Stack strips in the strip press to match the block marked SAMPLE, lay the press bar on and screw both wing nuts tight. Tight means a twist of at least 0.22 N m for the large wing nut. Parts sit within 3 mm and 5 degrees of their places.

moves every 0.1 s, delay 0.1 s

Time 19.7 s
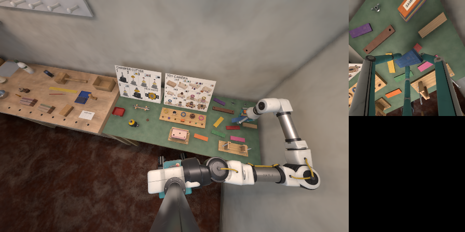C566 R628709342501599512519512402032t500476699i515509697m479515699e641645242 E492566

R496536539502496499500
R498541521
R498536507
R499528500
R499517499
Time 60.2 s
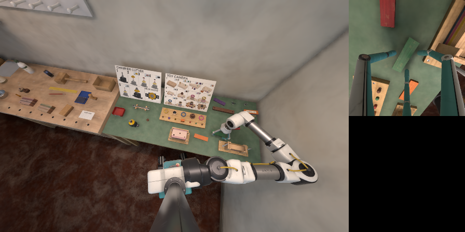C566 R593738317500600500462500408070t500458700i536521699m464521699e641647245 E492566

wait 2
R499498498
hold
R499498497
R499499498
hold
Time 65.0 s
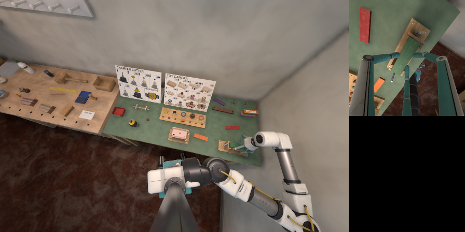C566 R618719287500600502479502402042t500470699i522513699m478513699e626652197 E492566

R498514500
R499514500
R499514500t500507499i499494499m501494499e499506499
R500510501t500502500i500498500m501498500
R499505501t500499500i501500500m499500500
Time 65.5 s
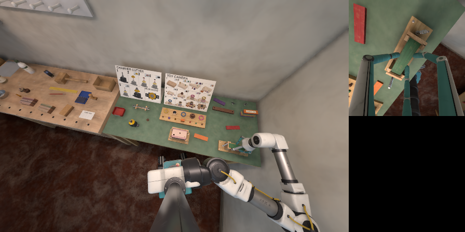C566 R618725287500600502479502402042t500470699i522514699m477514699e625653197 E492566

Rt500499500i501501500m499501500
Rt500498500i502501500m498501500
Rt500498500i503500500m497501500
Rt500494500i508503500m492503500
Rt500490500i514506500m488505500
Rt500493500
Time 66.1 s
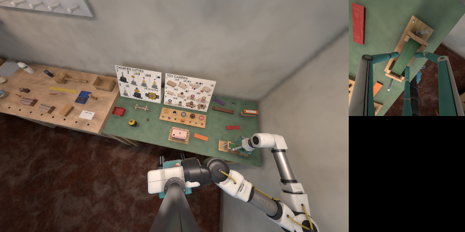C566 R618726287500600502479502402051t500466699i526516699m473516699e625653197 E492566

Ri506503500
R499497500i502500500m499501500
R499488501i501499501
R498476504
R497462515e511495517
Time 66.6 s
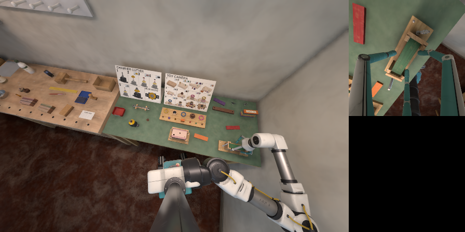C566 R618726287500600502479502402070t500459699i536522699m464521699e625653197 E492566

R496454529e520493535
R494461549500502500500i499500500e529492558
R493473564499504500500e533491572
R492487574499506500500e530491584
R491495577500508500500e523495583
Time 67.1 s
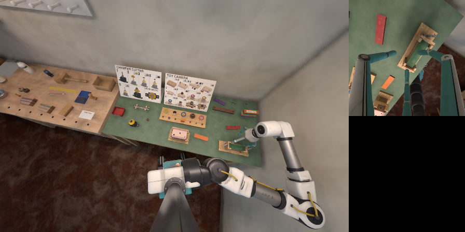C566 R617709301500600502477502403070t500459699i537521700m464521699e635649214 E492566

R491499578500509500500e515495582
R491499577500509500500e508496581
R491499576500509500500
R490498577501509500500
R491498576501509500500
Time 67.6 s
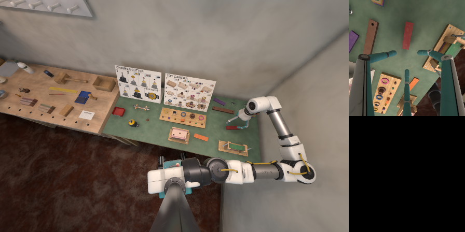C566 R614709331500600500466500406070t500459699i537521700m464521699e641647251 E492566

R491499576501509499500
R491499576501510499500
R491499575501509499500e477497569
R491501575501509500500
R493506573501508499500
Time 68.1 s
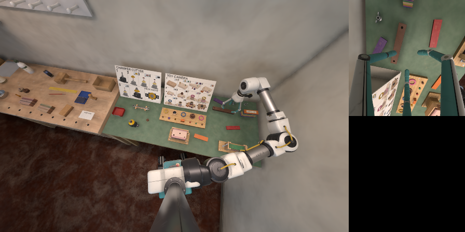C566 R610709368499600499452499412070t500459699i537521700m464521699e634647283 E492566

R493520568
R494536558
R495551541
R498560524
R500555509501500500500
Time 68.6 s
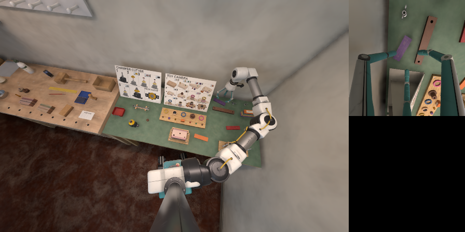C566 R607720397500600499446499416070t500459699i537521700m464521699e620649308 E492566

R500543502
R500525499
R499512498
R499503498
hold
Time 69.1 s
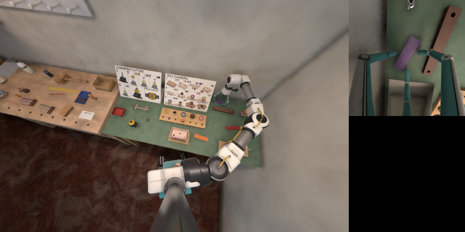C566 R607737400500600499446499416070t500459699i537521700m464521699e617655311 E492566

hold
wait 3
R499497497
hold
hold
hold
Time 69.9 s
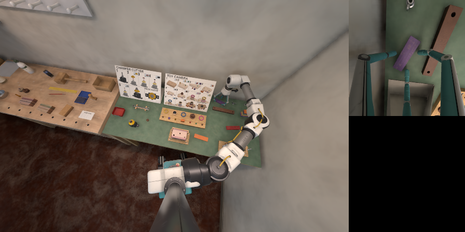C566 R607738399500600500446500416070t500459699i537521700m464521699e618655310 E492566

hold
R500500497
R501502495501501499500t500502500i497499499m502499500
R501507495t500508500i492496499m507496500
R501510497t500512500i490494500m510494500
R500509498500500500500t500512500i490494500m510494500
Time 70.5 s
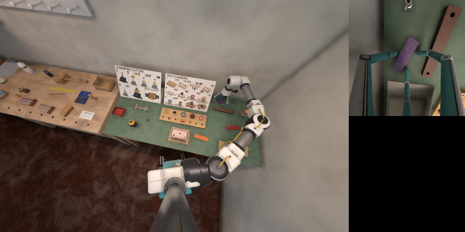C566 R608739398500600500445500416064t500462699i533520699m467520699e619656309 E492566

R499506499t500511500i490494500m510494500
R499503499t500501500i499499500m501499500
Rt500505498i496496498m504496498
Rt500507498i496495498m505494498
Rt500510498i493493498m507493498
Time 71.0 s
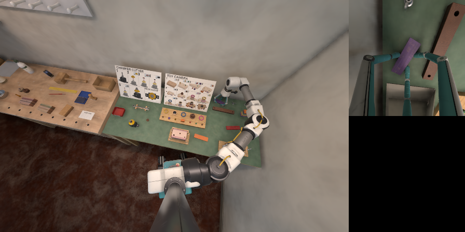C566 R608742399500600500445500416044t500471699i523515699m477515699e618657310 E492566

Ri494493499m506493499
R499497498t500509499i495493499m505493499
R499488498i496493499m504493499
R499475498
R499456498
R499442495t500509498i497493499m503493499
R500434484e510475490
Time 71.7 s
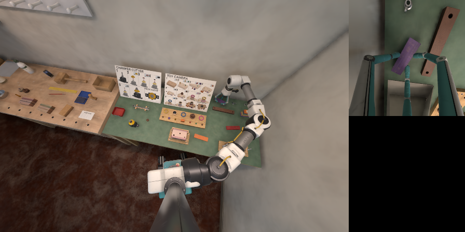C566 R608735398500600500445500416041t500471700i522514699m478514699e619654309 E492566

R501434470e517478479
R503446452499499500500i498493499m502493499e526484462
R505462438500497500500e531492451
R506480428499495500500
R506491424499493500500
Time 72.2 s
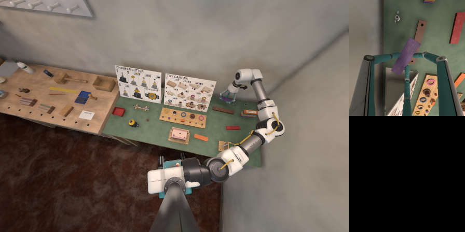C566 R609711384501600501446501416042t500470700i522514699m478514699e628646296 E492566

R505497422499491500500
R505499421500491500500
R505499421500491501500
R505498422499491501500
R505498423499491501500e507503426
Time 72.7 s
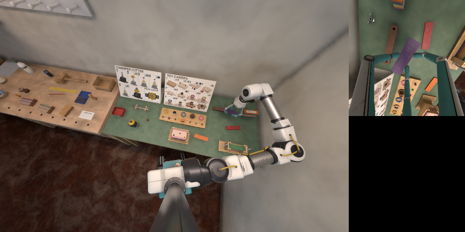C566 R612709351501600502457502410042t500470700i522514699m478514699e639647266 E492566

R506499423499491500500e501504425
R506499422499492500500e496506420
R506499422499492500500e490506418
R505499423500492500500e482506418
R505500424500491500500e475506418
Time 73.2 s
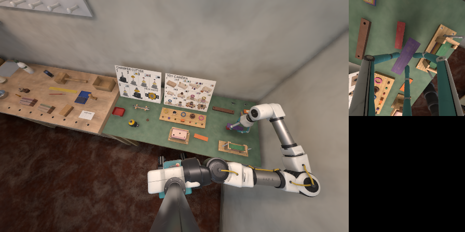C566 R615709318501600502469502405042t500470700i522514699m478514699e639648232 E492566

R505504427499493500500e470507419
R504509434499495500500e467508428
R502519454499497500500e473507447
R501525475e483507470
R500522492
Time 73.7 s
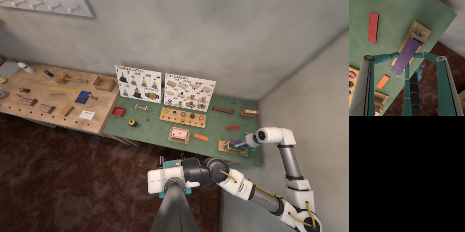C566 R617711290501600502478502402042t500470700i522514699m478514699e627652199 E492566

R500512500
hold
R499500500
hold
hold
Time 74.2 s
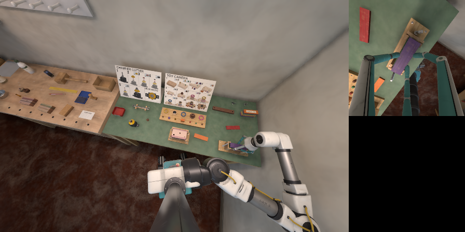C566 R618718286501600502479502402042t500470700i522514699m478514699e626652197 E492566

hold
hold
R499499502
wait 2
R498499501
R498499501
hold
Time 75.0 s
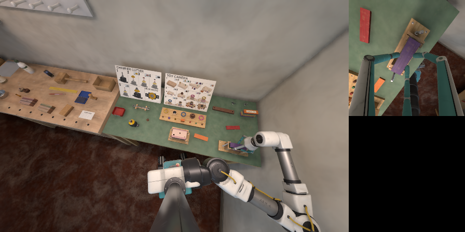C566 R618718287501600502479502402042t500470700i522514699m478514699e626652197 E492566

hold
R500503500
R500508500501500501500
R500512499
R499513499t500509498i499494499m501494499
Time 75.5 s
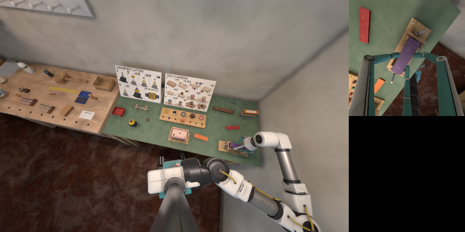C566 R618720287500600502479502402042t500470700i522514699m478514699e626652197 E492566

R499510500t500504499i500498499m500497499
R499507501t500499500i501500500m499500500
Rt500499500i501500500
Rt500498500i502500500m498500500
Rt500497500i503500500m497500500
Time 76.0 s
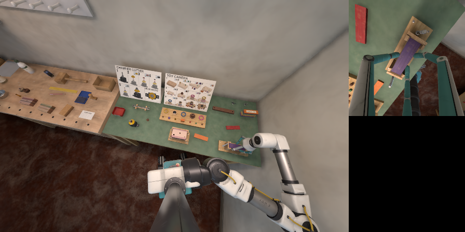C566 R618724287500600502479502402044t500469700i523515699m477515699e625653196 E492566

Rt500495500i505502500m495502500
Rt500491500i512505500m488505500
Rt500492500i513506500m487506500
Ri508504500m492504500
R499498500i502501501
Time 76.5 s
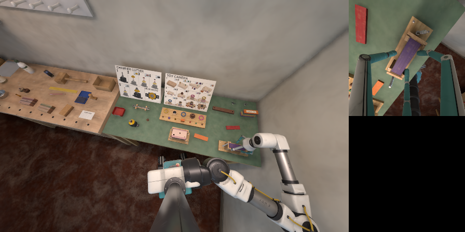C566 R618724287500600502479502402070t500459700i536521699m464521699e625653196 E492566

R498490501e501502502
R496480501e502499504
R487468505m501499500e506497510
R475460509e511494518
R459465515499501500500e518494531
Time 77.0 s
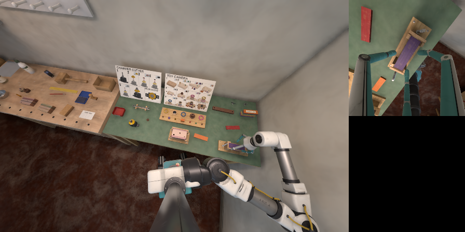C566 R616717288500600503479503402071t500458700i536521700m464521699e626653197 E492566

R445476521499502500500e523493546
R438488528499504500500e528492560
R437495533499505500500e528491575
R437497538499505501500e525490587
R437500540499505501500e518493597
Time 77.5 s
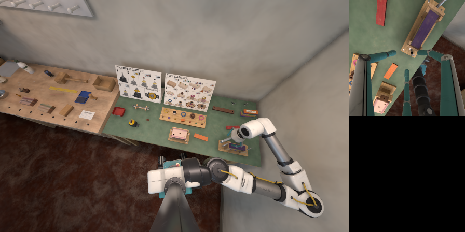C566 R593709298501600502474502403070t500458700i536521700m464521699e636649219 E492566

R433503540499505501500
R430508535500505501500
R432522520500504501500
R438536504
R454550494
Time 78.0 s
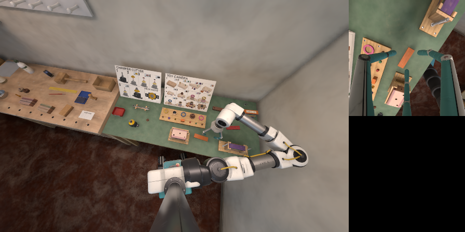C566 R564713312500600500468500405070t500458700i536521700m464520699e640647264 E492566

R471556492
R487552494
R495542496
R498527498
R499514499
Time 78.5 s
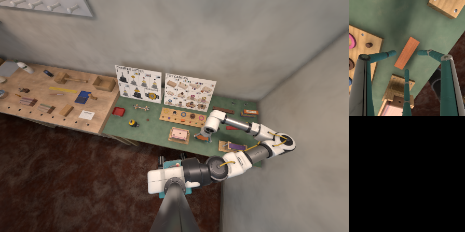C566 R554735310500600500468500405070t500458700i536521700m464520699e636651279 E492566

hold
hold
R499499499
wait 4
R499499498
R499499497
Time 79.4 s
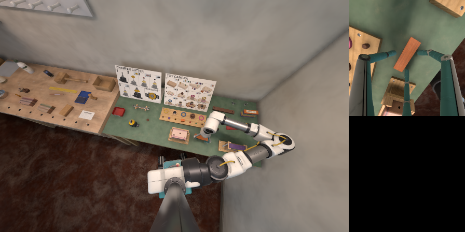C566 R554738310500600500468500405070t500458700i536521700m464520699e636652279 E492566

hold
hold
hold
R500500498
R500502496499500499500t500503500i497498500m502499501
R500507496t500509500i492495500m507496501
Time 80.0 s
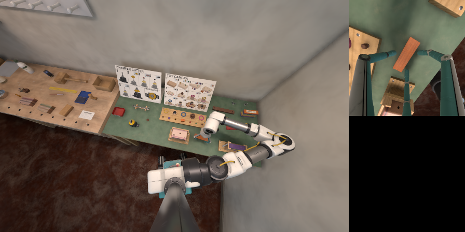C566 R555738309500600500468500405070t500458700i536521700m464520699e636652279 E492566

R499510497t500512500i489494500m510494500
R499510499t500512500i489494500m511494500
R499507499t500512500i490494500m511494500
Rt500504498i495497498m505497498
Rt500508497i493494497m506494497
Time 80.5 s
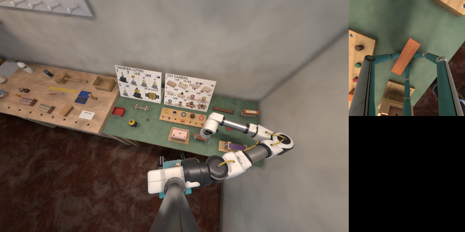C566 R555741309500600500468500405044t500471700i523515700m477515700e636653280 E492566

hold
Rt500511498i494493498m506493498
Rt500509499
R498498499i496492499m505492499
R498489499
R499478499
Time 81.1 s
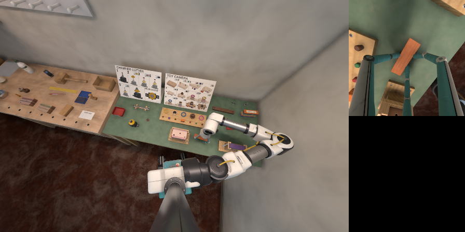C566 R555742309500600500468500405041t500471699i521514699m479514699e636653280 E492566

R500460500m503493498
R502446500
R511437503i497493498
R524436504500499500500i493495498m507495498
R544446502
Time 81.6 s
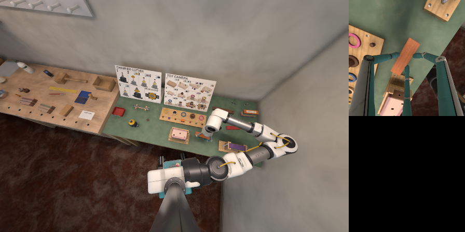C566 R556725309500600500468500405041t500470700i521513699m478513699e637649276 E492566

R560459495500498500500
R569476482501497500500t500510498i495493498m504494499e507503399
R568488469501496499500
R562496458501495499500
R557499454500495499500i497492498m504493498
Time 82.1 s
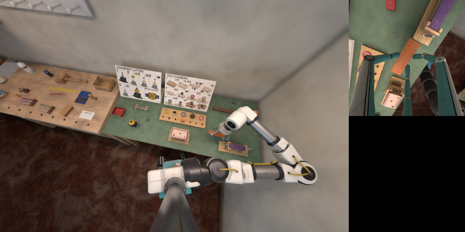C566 R581709306500600501471501404038t500470700i518514699m481514699e641647242 E492566

R558499459500495499500e473509407
R561499467501495499500e470510424
R561504474501496499500i495495498m504495498e472510440
R556511478500497499500e476507455
R539520485e483505471
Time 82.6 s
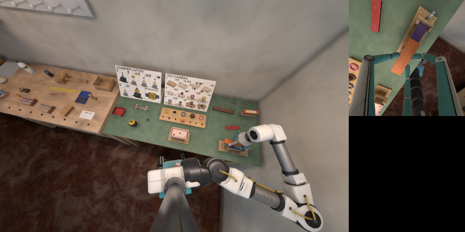C566 R607709290500600502478502403038t500470700i519514699m481514698e630652204 E492566

R521525492e491505485
R506520498
R500510501
Ri497493499m504494499
hold
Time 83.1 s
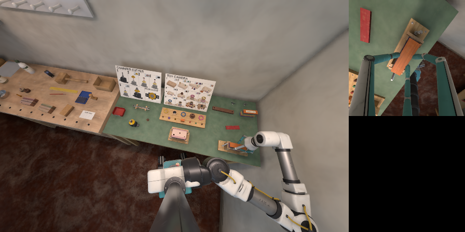C566 R618719287500600502479502402038t500471700i518514698m481514698e625654197 E492566

hold
Ri496494498
hold
hold
hold
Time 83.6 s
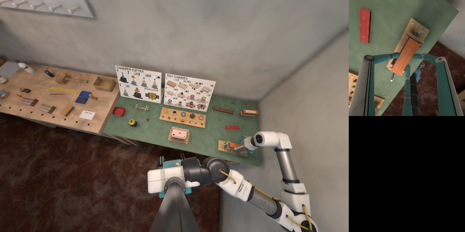C566 R618719287500600502479502402038t500471700i518514698m481514698e626654197 E492566

R499499501
R499499502
hold
R498499501
hold
hold
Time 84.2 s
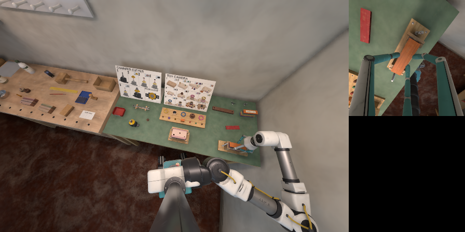C566 R618719287500600502479502402038t500471700i518514698m481514698e626654198 E492566

R499502500
R500505499
R500507499
R500507500t500507498i497495499m503496499
R499505500t500502500i499498500m501499500
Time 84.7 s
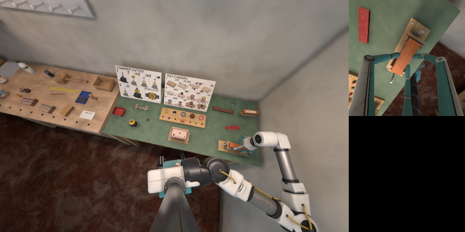C566 R618721287500600502479502402038t500471700i518514698m481514698e626654197 E492566

R499503500t500499500i501500500m499500500
Rt500499500i501501500m499500500
Rt500498500i502501500m498501500
Rt500498500i502501500m497501500
Rt500495500i507503500m493503500
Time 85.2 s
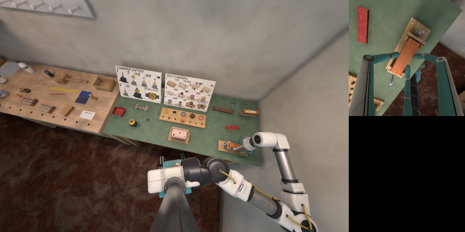C566 R618722287500600502479502402042t500468700i520515699m480515699e625654197 E492566

Rt500490500i513505501m488505501
Ri513505501m488505501
Rt500496500i509503501m491503501
hold
R499498501t500503500i500499500m500499500
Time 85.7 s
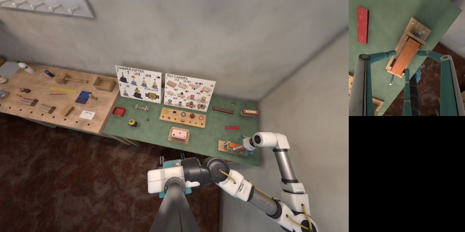C566 R618722287500600502479502402069t500458700i534521700m466521700e625654197 E492566

R499489502t500504499i495496499m506496499
R498478506t500502500i499499500m502499500e505498506
R497468519t500501500e514497522
R496465535i502501500m498501500e523494542
R496473554e530491562
